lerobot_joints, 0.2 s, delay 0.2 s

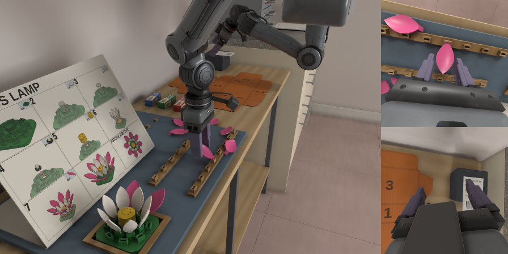R joints -5 3 -1 123 30 -80 -51, 494 -309 133, 60 -11 -79, 27 -90 33, 94. L joints 22 101 -68 131 -49 -17 121, 182 440 58, -6 -2 -100, -8 100 -1, 46. Torso joints 435. Base. Camera -158 1121 512, 43 -78 -46, -88 -48 0
{"right_j1.pos": -4.7, "right_j2.pos": 3.2, "right_j3.pos": -1.5, "right_j4.pos": 123.0, "right_j5.pos": 29.9, "right_j6.pos": -79.9, "right_j7.pos": -51.0, "right_grip.pos": 100, "left_j1.pos": 21.5, "left_j2.pos": 100.7, "left_j3.pos": -68.0, "left_j4.pos": 131.1, "left_j5.pos": -49.3, "left_j6.pos": -17.3, "left_j7.pos": 120.6, "left_grip.pos": 49, "t1.pos": 434.7, "forward.pos": 0.0, "left.pos": 0.0, "turn_left.pos": 0.0}

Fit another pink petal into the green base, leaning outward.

{"right_j1.pos": -4.7, "right_j2.pos": 3.2, "right_j3.pos": -1.5, "right_j4.pos": 123.0, "right_j5.pos": 29.9, "right_j6.pos": -79.9, "right_j7.pos": -51.0, "right_grip.pos": 100, "left_j1.pos": 21.3, "left_j2.pos": 100.1, "left_j3.pos": -68.2, "left_j4.pos": 130.5, "left_j5.pos": -48.9, "left_j6.pos": -17.8, "left_j7.pos": 120.3, "left_grip.pos": 31, "t1.pos": 434.7, "forward.pos": -0.1, "left.pos": 0.1, "turn_left.pos": 0.0}
